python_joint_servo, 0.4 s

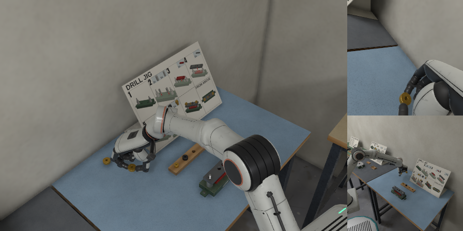R joints -4 35 84 29 45 -81, 751 155 45, 1 0 -100, 69 72 1, 10, tips 24 43 154, 25 87 156, 9 62 98, -14 58 88, -30 57 79. Torso joints 472. Base. Camera -98 388 1082, 67 -32 -67, -47 -88 -4
arm.servo_j([-0.069, 0.604, 1.474, 0.506, 0.780, -1.417])
arm.gripper.move(0.010)
arm.move_thumb(0.024, 0.043, 0.154)
arm.move_index(0.025, 0.087, 0.156)
arm.move_middle(0.009, 0.062, 0.098)
arm.move_ring(-0.014, 0.058, 0.088)
arm.move_little(-0.030, 0.057, 0.079)
torso.move(0.472)
base.move(0.000, 0.000, 0.000)

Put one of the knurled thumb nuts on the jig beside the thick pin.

arm.servo_j([0.114, 0.488, 1.551, 0.461, 1.004, -1.679])
arm.gripper.move(0.000)
arm.move_thumb(0.026, 0.057, 0.149)
arm.move_index(0.027, 0.074, 0.150)
arm.move_middle(0.009, 0.062, 0.092)
arm.move_ring(-0.014, 0.059, 0.082)
arm.move_little(-0.030, 0.058, 0.075)
